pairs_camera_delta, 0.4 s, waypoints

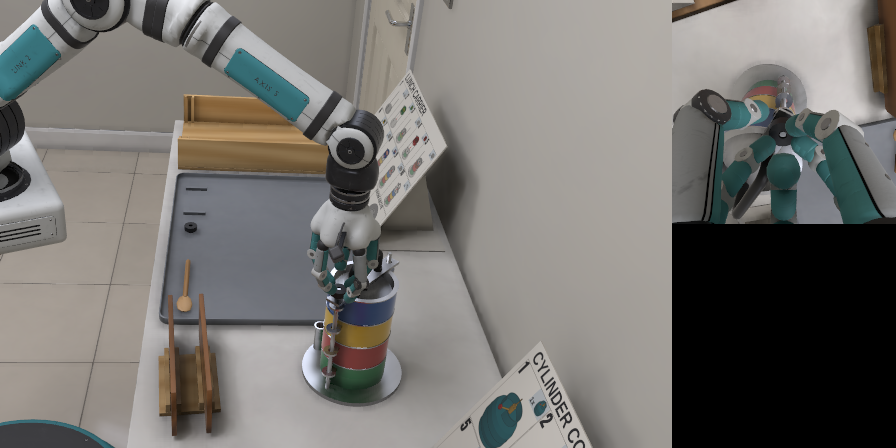R 5 92 1285, -9 84 53, -45 -51 73, 31, tips 0 -35 146, 16 -5 147, 10 11 145, 12 -17 93, -16 -4 147. Base. Camera 997, 9 -84 -53

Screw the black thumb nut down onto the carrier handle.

position x=+0 y=+4 z=+2 rotation rx=-4.6 ry=+41.9 rz=+26.6 grip=+4 thumb thumb_x=+0 thumb_y=+0 thumb_z=+0 index index_x=+0 index_y=+1 index_z=+0 middle middle_x=-1 middle_y=+8 middle_z=+4 ring ring_x=+0 ring_y=+0 ring_z=+0 little little_x=+1 little_y=-3 little_z=+1 | base forward=+0 left=+0 turn_left=+0.0
